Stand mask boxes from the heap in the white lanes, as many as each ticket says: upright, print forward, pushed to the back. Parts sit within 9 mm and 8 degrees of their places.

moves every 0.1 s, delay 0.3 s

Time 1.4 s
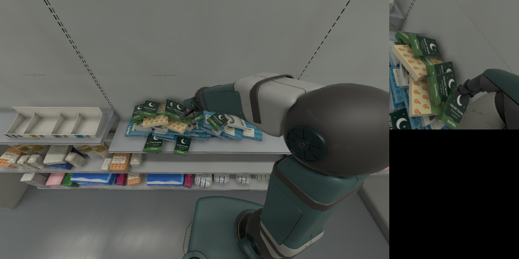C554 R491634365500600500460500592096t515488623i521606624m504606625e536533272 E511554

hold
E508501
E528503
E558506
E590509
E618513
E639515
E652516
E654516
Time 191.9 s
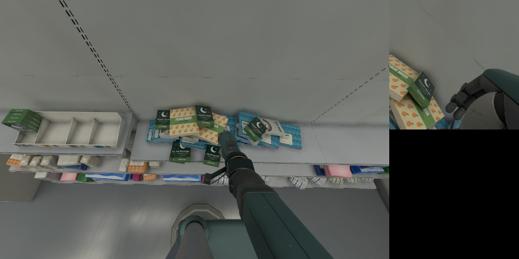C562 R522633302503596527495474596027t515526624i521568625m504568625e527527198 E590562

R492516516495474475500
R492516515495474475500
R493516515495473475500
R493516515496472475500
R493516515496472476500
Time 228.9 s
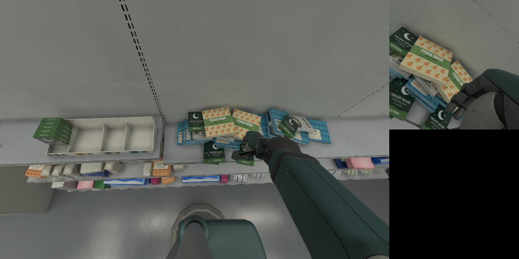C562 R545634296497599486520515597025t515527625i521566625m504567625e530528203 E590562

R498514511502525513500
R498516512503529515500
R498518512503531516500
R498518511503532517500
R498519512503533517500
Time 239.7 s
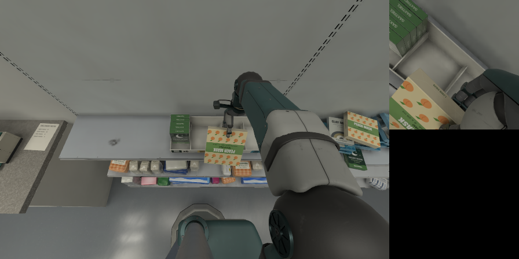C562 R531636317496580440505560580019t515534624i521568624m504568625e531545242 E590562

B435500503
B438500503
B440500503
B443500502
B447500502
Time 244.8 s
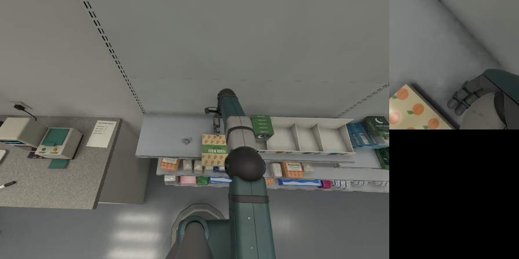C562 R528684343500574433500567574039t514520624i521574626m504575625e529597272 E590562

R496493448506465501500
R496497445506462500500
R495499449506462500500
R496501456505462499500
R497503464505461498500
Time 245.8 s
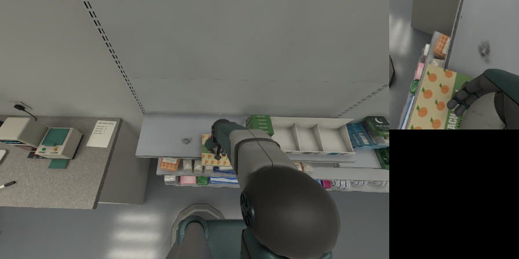C562 R527675307554583483428555541039t515520624i521574626m504574625e524550247 E590562

R501506477507462493500
R501506478507463492500
R501507479507463491500
R502510481507463489500
R503513486508463488500
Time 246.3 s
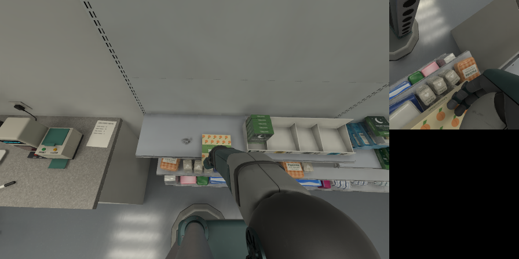C562 R527678296555573540424564488039t515520624i521574626m504574625e522543238 E590562

R503515491508464487500
R503517494508466487500
R504518497508469486500
R504519501506475488500
R503520506504482491500
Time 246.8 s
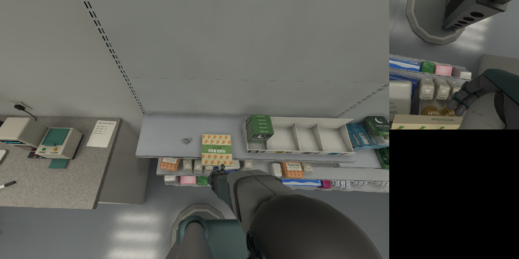C562 R526683290530557576455579458039t515520624i521574626m504574625e523544240 E590562

R502513505502490495500
R501505502
hold
hold
R500498512501500500500
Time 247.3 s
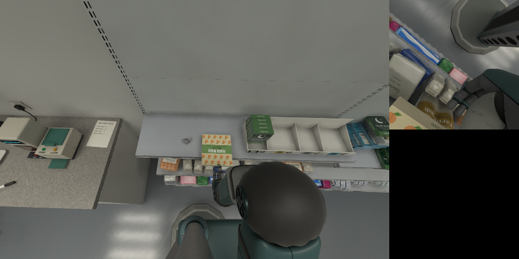C562 R527692291505546589490589455039t515520624i521574626m504574625e524554251 E590562

R501498524
R501498527501501500500
R501499523
R500499513
R500499504
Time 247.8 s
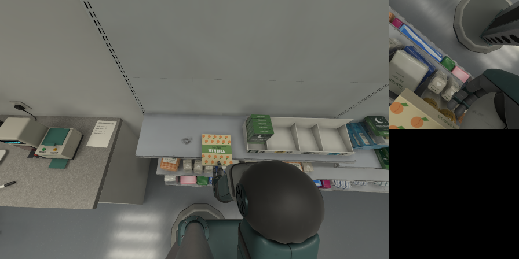C562 R527691296505545589490589456039t515520624i521574626m504574625e524554251 E590562

hold
hold
R500500500t500505500i500494500m500495500
hold
Ri500493500m500495500
Rt500504500i500500499m500501500
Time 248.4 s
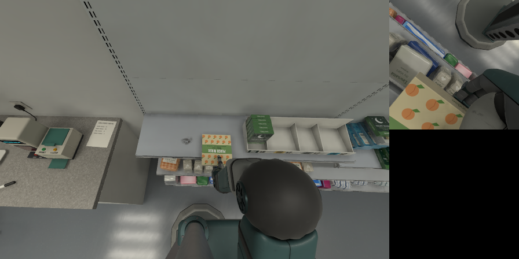C562 R527691302506544589489589456038t515520624i521573626m504573625e524555252 E590562

Rt500504500
Rt500504500i500502500
Rt500504500
Rt500504500
Rt500503499i500496499m500498499
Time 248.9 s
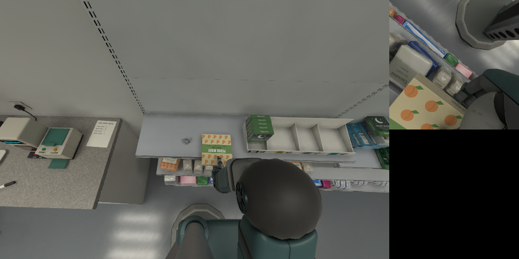C562 R527691303506544589489589456029t515527624i521570625m504571626e524555252 E590562

Rt501512496i499490497m500494498
Rt502521492i499484495m500491497
Rt502524491i499483495m500491497
R500491499495502501500
R499475497488504502500
R498465498485512504500
R497466501485524508500
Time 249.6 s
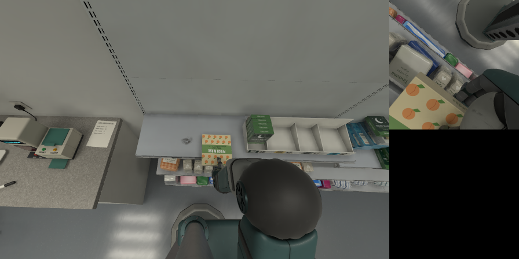C562 R527691302506545589489589456023t515531624i521568625m504570625e524555252 E590562

R497471505487533509500
R496475507489536508500
R496476508490537507500
R496477507492538506500t506522492i500487496
R497477507494539505500
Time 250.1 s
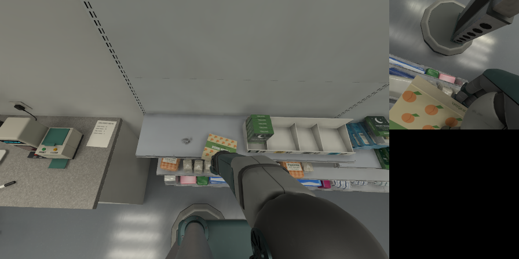C562 R527674302533569565454571447021t513532623i521566624m504570625e523543238 E590562

R498478508496539504500
R499478508498538504500
R500478507500539504500
R500478506501539504500
R501479507500538504500
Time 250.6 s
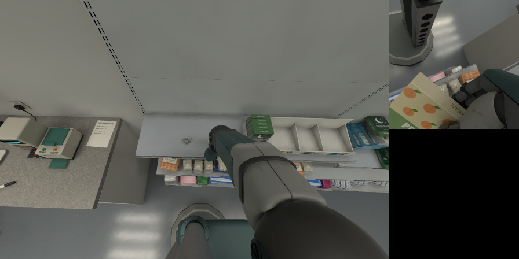C562 R527663305558579522422561487020t516533623i522566625m504568624e523542237 E590562

R501479507501538504500
R502480507503539504500
R502480505506538505500
R503479503511536506500
R503480502516534507500
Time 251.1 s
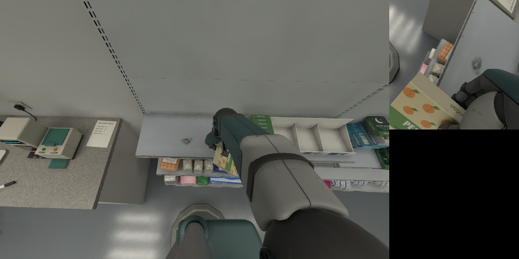C562 R527653307555582485427556539020t516533624i522566625m504568624e524541235 E590562

R503481501519533509500
R504482501520531511500
R504482500520530513500
R504482500520528514500t501521492i499486496
R504483500519526515500
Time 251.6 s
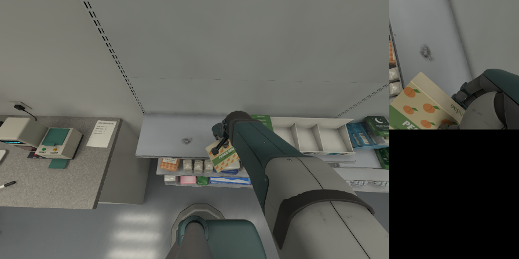C562 R527642309524595482468525591020t517533624i522566625m504568624e527533221 E590562

R503487499514519512500
R502494499506509506500
R501499500501502501500
hold
hold
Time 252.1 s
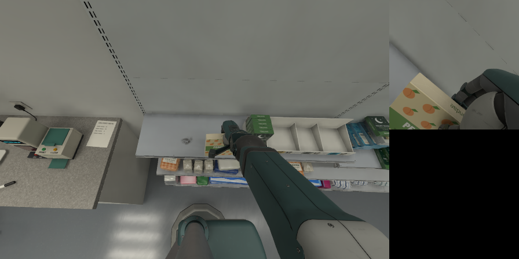C562 R527635310500600505504495600020t516533623i521566625m504568624e528529209 E590562

B503500500
B510500500
B521500499
B532500498
B541500497
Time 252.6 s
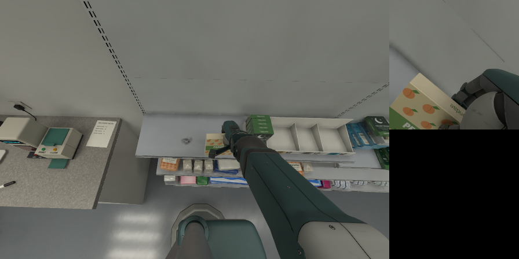C562 R528635310500600505504495600020t516533623i521566625m504568624e529529209 E590562

B550500496
B557500496
B562500496
B565500496
B566500495
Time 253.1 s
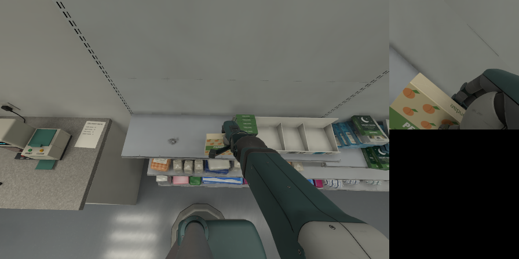C562 R528635310500600505504495600020t516533623i521566625m504568624e525529209 E590562

B566500495
B563500496
B558500496
B552500496
B545500497
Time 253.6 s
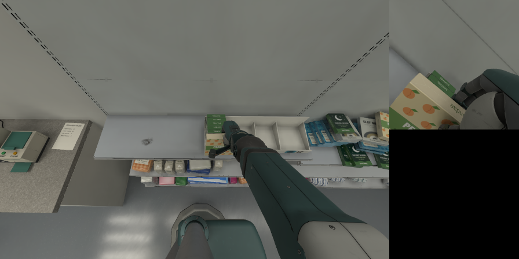C562 R527635310500600505504495600020t516533623i521566625m504568624e527529209 E590562

B536500498
B526500498
B515500499
hold
hold
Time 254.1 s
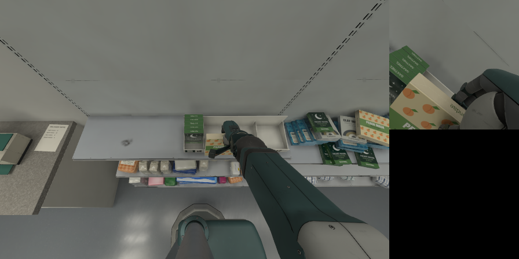C562 R527635310500600505504495600020t516533623i521566625m504568624e527529209 E590562

hold
hold
hold
R499504512505500500500t501521492m501495499 B500500500
R497509524509501501500
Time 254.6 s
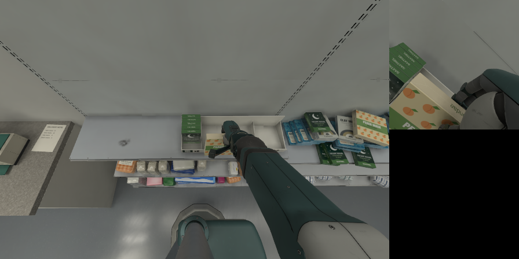C562 R528635310500600505504495600020t516533623i521566625m504568624e528529209 E590562

R498508533507502502500
R501504537504503503500
R503501539502503503500
R503500538501503503500
R502499537501503503500
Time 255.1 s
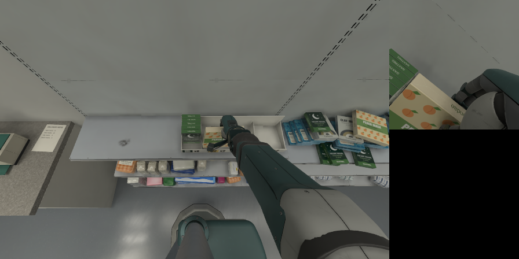C562 R527638321498599514506486599020t515533623i521566625m505569625e528532217 E590562

R502499536500503503500
R503499531500503502500
R502499523501502502500
R501499512
hold
